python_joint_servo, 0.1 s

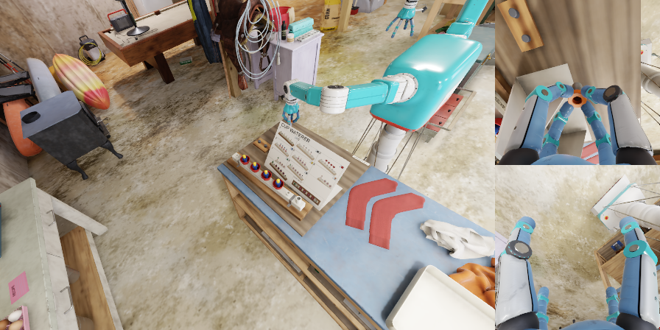R joints -5 127 23 118 131 -84 -54, 310 -374 1235, 1 1 -100, 1 100 1, 126, tips 0 -73 123, 72 0 123, 0 72 123, -72 0 123. L joints 81 96 -93 103 102 -71 139, 402 495 1049, 2 -1 -100, 48 -88 1, 18, tips 0 16 123, 16 0 122, 0 -16 123, -16 0 123. Torso joints 539. Base. Camera -217 1211 1849, 54 -32 -78, -65 -75 -14
right.servo_j([-0.082, 2.224, 0.410, 2.065, 2.281, -1.474, -0.948])
right.gripper.move(0.126)
right.move_thumb(0.000, -0.073, 0.123)
right.move_index(0.072, 0.000, 0.123)
right.move_middle(0.000, 0.072, 0.123)
right.move_ring(-0.072, 0.000, 0.123)
left.servo_j([1.415, 1.674, -1.622, 1.803, 1.776, -1.238, 2.434])
left.gripper.move(0.018)
left.move_thumb(0.000, 0.016, 0.123)
left.move_index(0.016, 0.000, 0.122)
left.move_middle(0.000, -0.016, 0.123)
left.move_ring(-0.016, 0.000, 0.123)
torso.move(0.539)
base.move(0.000, 0.000, 0.000)

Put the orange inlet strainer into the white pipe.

right.servo_j([-0.084, 2.223, 0.409, 2.068, 2.278, -1.471, -0.947])
left.servo_j([1.527, 1.715, -1.612, 1.791, 1.830, -1.361, 2.318])
left.gripper.move(0.004)
left.move_thumb(0.000, 0.011, 0.121)
left.move_index(0.011, 0.000, 0.120)
left.move_middle(0.000, -0.010, 0.120)
left.move_ring(-0.010, 0.000, 0.120)
torso.move(0.540)
